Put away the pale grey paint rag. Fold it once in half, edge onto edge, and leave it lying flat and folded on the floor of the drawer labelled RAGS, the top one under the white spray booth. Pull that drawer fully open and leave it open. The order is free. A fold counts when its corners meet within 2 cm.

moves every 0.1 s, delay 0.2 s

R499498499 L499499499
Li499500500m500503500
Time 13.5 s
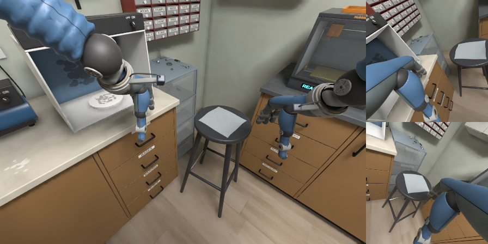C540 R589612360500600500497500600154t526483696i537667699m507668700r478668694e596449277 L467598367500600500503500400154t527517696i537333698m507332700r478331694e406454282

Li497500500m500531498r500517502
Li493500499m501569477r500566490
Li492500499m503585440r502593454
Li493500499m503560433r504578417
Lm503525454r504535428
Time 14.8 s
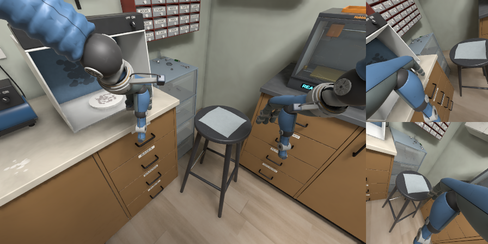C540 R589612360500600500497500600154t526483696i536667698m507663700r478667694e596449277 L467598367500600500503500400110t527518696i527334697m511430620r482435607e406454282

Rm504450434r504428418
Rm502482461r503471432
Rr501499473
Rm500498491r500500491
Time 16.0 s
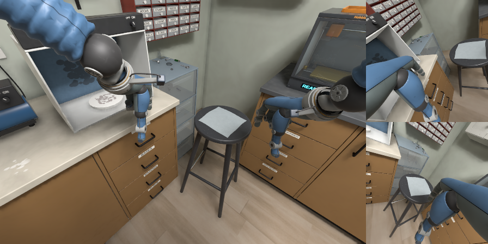C540 R582613361497600505491495599087t526496699i527646700m510571619r481564607e597450279 L467598367500600500503500400110t527518696i527334697m511430620r482435607e406454282

R441514504514485509500t500504498i500488500
R441515504514485510500t500510500i500488500
R440515502514485510500t500511500i500488500
R440516501514484511500t500512500i500488500
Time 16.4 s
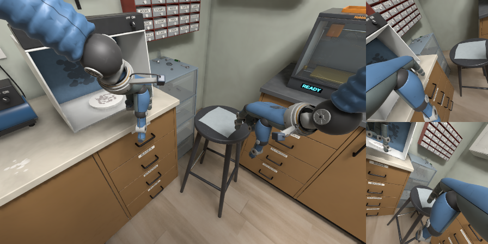C540 R563618363486597519476478595073t527501698i527631700m510570619r481564607e604458290 L467598367500600500503500400110t527518696i527334697m511430620r482435607e406454282

R440516500514484511500t500511500i500488500
R440516500514484511500t500511500i501488500
R440516500514484511500t500511500i501487500
R440515502515484510500t500511500i501488500
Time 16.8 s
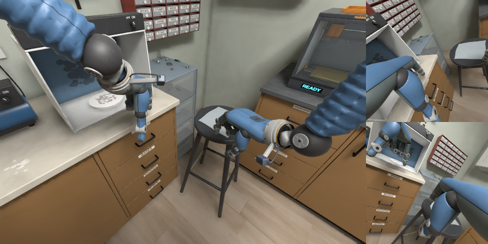C540 R541624364472591531463460584051t526516698i527616700m510570619r481564607e608474306 L467598367500600500503500400110t527518696i527334697m511430620r482435607e406454282

R440516502515484510500t500511500i500494500
R441516503514484510500t500512500i500496500
R441517503514485511500t500514500
R441517504514485511500t500514500
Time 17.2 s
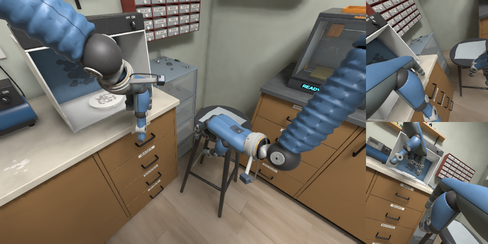C540 R520629366456581539453442567032t526530698i528604700m510570619r481564607e607494321 L467598367500600500503500400110t527518696i527334697m511430620r482435607e407454281

R440517504514485510500t500507500
R441517506514485509500t500505498i501493498m500500499r500501498
R441519509513486508500t500503500i500500499m500500501r500500499
R442521513512487508500t500505499i500496499m500500499r500500499
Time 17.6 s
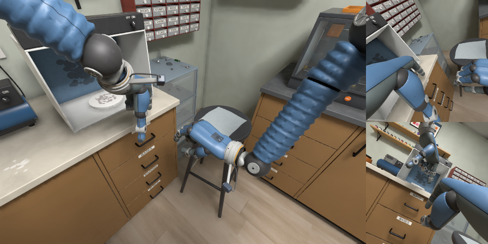C540 R498635367440568542450427547017t527544698i529602700m510570619r481564607e600514333 L467598367500600500503500400110t527518696i527334697m511430620r482435607e407454281

R446523518509490506500t501510498i501493498m500500495r500500496
R451523522507493505500t501514496i502486496m500499495r500500495
R459522524t499496501i499505501m500500502r500500502
R467520523503498501500t499496502i499506502m500500503r500500503
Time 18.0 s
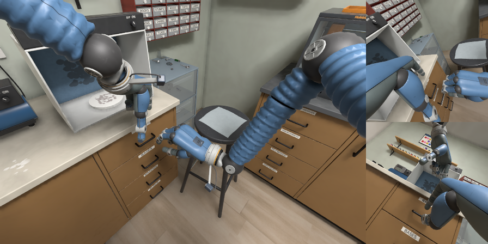C540 R478642372428557540451418530005t527552696i530594698m511570616r481565603e588532339 L467598367500600500503500400110t527518696i527334697m511430620r482435607e407454281

R475517520t499492503i498511503m500501504r500500504
R482513516m500500502
R489507511
R495503505
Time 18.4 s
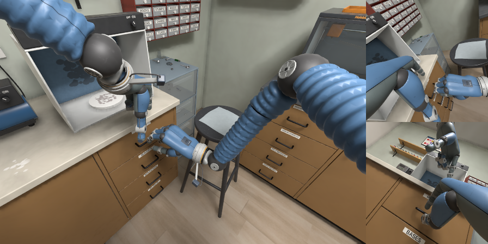C540 R466649380426554539452416525011t526549698i529599699m511570619r481565606e578544340 L467598366500600500503500400110t527518696i527334697m511430620r482435607e407454281

hold
R500499499500501500500
hold
hold
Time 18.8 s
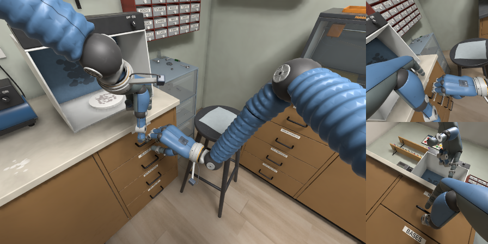C540 R464651382426555540452416525012t526547698i529601700m511570620r481564606e575547340 L467598366500600500503500400110t527518696i527334697m511430620r482435607e407454281

R501498500
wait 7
R499499500
R498499502
R496499504
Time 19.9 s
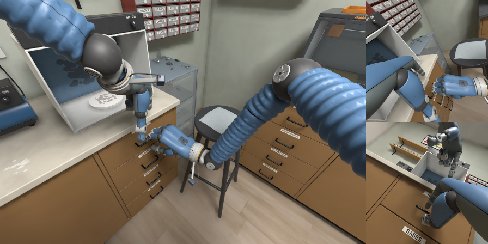C540 R464651383426554540452416526012t526547698i529601700m511570620r481564606e576547340 L467598366500600500503500400110t527518696i527334697m511430620r482435607e407454281

R496499505
R496499505
R497500504500501500500
R497500504
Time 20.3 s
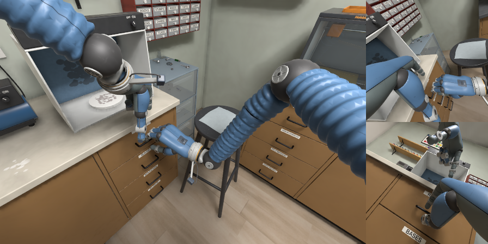C540 R463651384426554540452416526012t526547698i529601700m511570620r481564606e575547340 L467598366500600500503500400110t527518696i527334697m511430620r482435607e407454281

R497501503
R496502504
R496503503
R497503503
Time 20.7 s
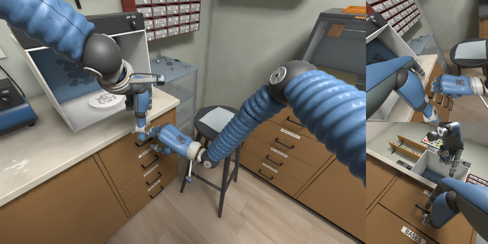C540 R461651386426554540452416526012t526547698i529601700m511570620r481564606e574548340 L467598366500600500503500400110t527518696i527334697m511430620r482435607e407454281

R497503502
R497503503
R497502503
R497502503
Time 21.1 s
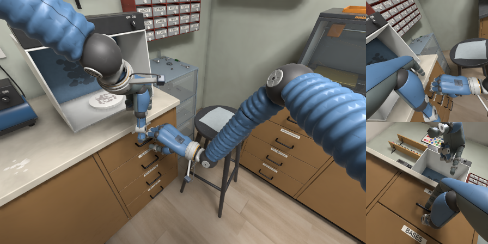C540 R460653387426554540452416526012t526547698i529601700m511570620r481564606e572550340 L467598366500600500503500400110t527518696i527334697m511430620r482435607e407454281

R497501502
R498500502
Ri499503501
R501498499
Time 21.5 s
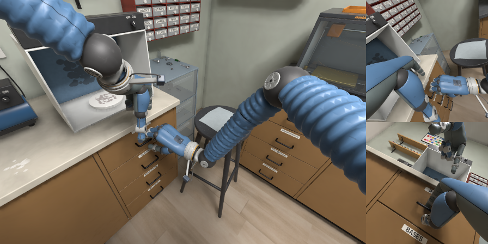C540 R459654388426554540452416526012t526547698i529600699m511570620r481564606e571552340 L467598366500600500503500400110t527518696i527334697m511430620r482435607e407454281

Ri499505502
Ri499505501
Ri499505501
hold
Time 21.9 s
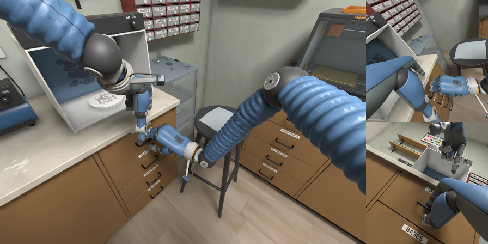C540 R459655388426554540452416526012t526547698i529600700m511570620r481564606e571552340 L467598367500600500503500400110t527518696i527334697m511430620r482435607e407454281

Ri499506501
hold
Rt500506500i500498501
Ri500496501
Rt500506500i501495500
Rt500505500i501493500
Rt500505500i501493500
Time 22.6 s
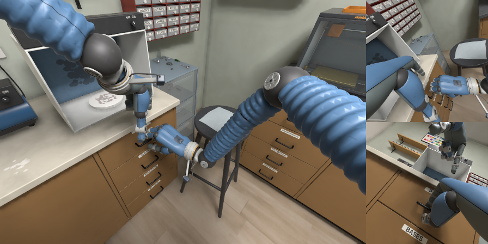C540 R459654388426554540452416526007t526552698i529598701m511570620r481564606e571551340 L467598366500600500503500400110t527518696i527334697m511430620r482435607e407454281

Rt500505500i500499500
Rt500505500i500500499
Rt500505500
Rt500505500
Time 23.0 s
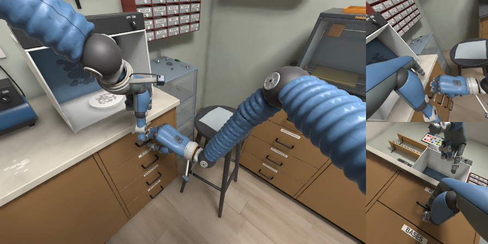C540 R459654388426554540452416526000t527558698i529593701m511570620r481564606e571551340 L467598366500600500503500400110t527518696i527334697m511430620r482435607e407454281

Ri500498500
Rt500507497i501491497m500500498r500500498
Rt501515494i503482494m500499495r500500495
Rt503523491i505474490m500499495
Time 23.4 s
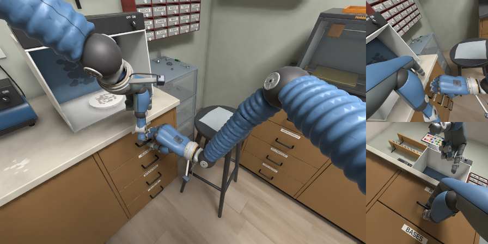C540 R459654388426555540452416526000t527563698i529594700m511570620r481564606e571551340 L467598366500600500503500400110t527518696i527334697m511430620r482435607e407454281

Rt502520492i504474490m500499495r500500495
Rm500500495r500500495
Rm500500495r500501495
Ri504476491m500500495r500501496
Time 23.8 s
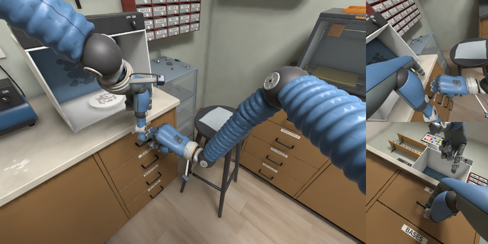C540 R458654389427555540452416526000t527570696i530590699m511569615r481565601e571551340 L467598366500600500503500400110t527518696i527334697m511430620r482435607e407454281

Rm500500495r500501496
Rm500500495r500501496
R505498496m500500495r500501496
R509498492
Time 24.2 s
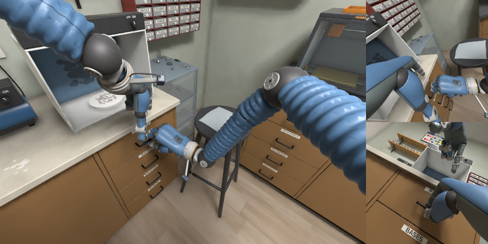C540 R458654389427555540452416527000t527570696i530590699m511570608r481566595e571552340 L467598366500600500503500400110t527518696i527334697m511430620r482435607e407454281

R516498485m500501497r500502498
R525499477
R532499469m500502498r500502499
R539499463
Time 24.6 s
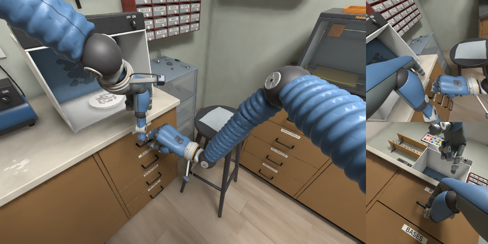C540 R460654387427555541452416527000t527570696i530590699m511570603r481567591e572551340 L467598366500600500503500400110t527518696i527334697m511430620r482435607e407454281

R544499458
R548499455
R549499453
R549499453
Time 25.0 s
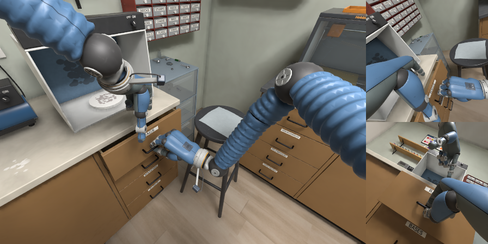C540 R471654377427555541452416527000t527570696i530590699m511572601r481569590e579549340 L467598366500600500503500400110t527518696i527334697m511430620r482435607e407454281

R549499453
R549499453
R550499453
R550499453
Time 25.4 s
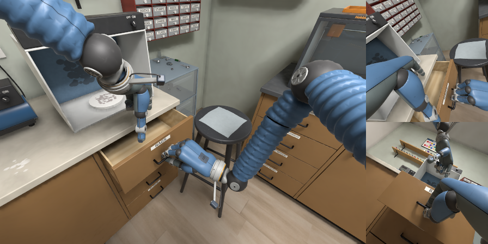C540 R487654362427555542452416527000t527570696i530590699m511572601r481569590e589547339 L467598366500600500503500400110t527518696i527334697m511430620r482435607e407454281

R549499453
R548499454
R546499456
R542499460
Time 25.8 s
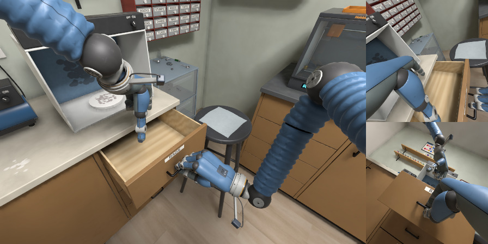C540 R503654346427555541452416527000t527570696i530590699m511572601r481569590e599548338 L467598367500600500503500400110t527518696i527334697m511430620r482435607e407454281

R537499464
R532498469
R528498473
R523499478
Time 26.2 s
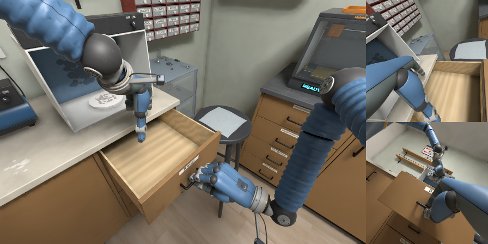C540 R517654333427554541452416527000t527570696i530590699m511572601r481569590e608551336 L467598367500600500503500400110t527518696i527334697m511430620r482435607e406454281

R517499483
R511499489
hold
hold
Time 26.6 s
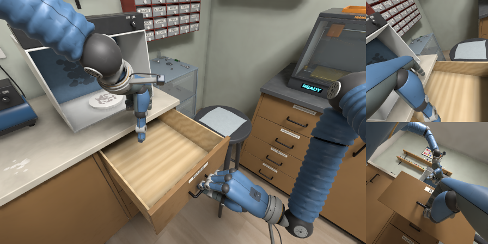C540 R524654326427554541453416526000t527570696i530590699m511572601r481569590e613553334 L467598367500600500503500400110t527518696i527334697m511430620r482435607e406454281

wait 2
R503498497
R504498495
R506498494
R507498492
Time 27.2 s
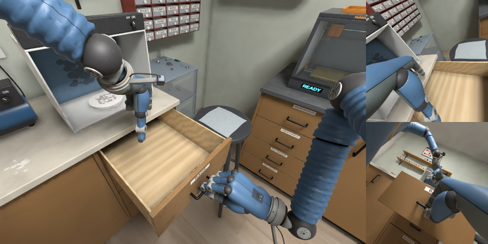C540 R525654325427554541452416527000t527570696i530590699m511572601r481569590e613553334 L467598367500600500503500400110t527518696i527334697m511430620r482435607e407454281

R508499492
R508499492
R508499492
R508498492
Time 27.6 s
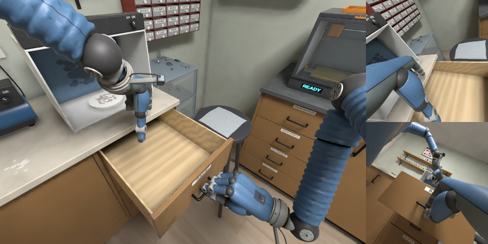C540 R527654324427554541452416526000t527570696i530590699m511572601r481569590e614553334 L467598367500600500503500400110t527518696i527334697m511430620r482435607e407454281

R508498492
R508498492
R508499492e510501496
R508499492e514502494
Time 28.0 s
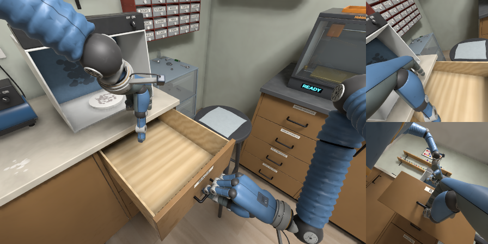C540 R529654322427555541452416527000t527570696i530590699m511572601r481569590e615553333 L467598367500600500503500400110t527518696i527334697m511430620r482435607e407454281

R500498499e497499501
hold
R500498500
Rt502520492
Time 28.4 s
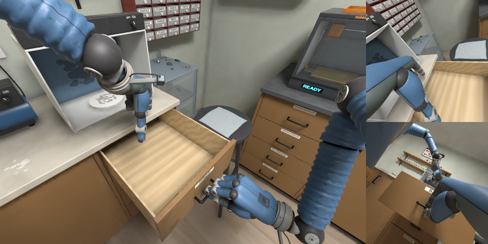C540 R529654322427554541453416527000t527570696i530590699m511572601r481569590e617554332 L467598367500600500503500400110t527518696i527334697m511430620r482435607e406454281

hold
R501498498 L499499499
hold
hold
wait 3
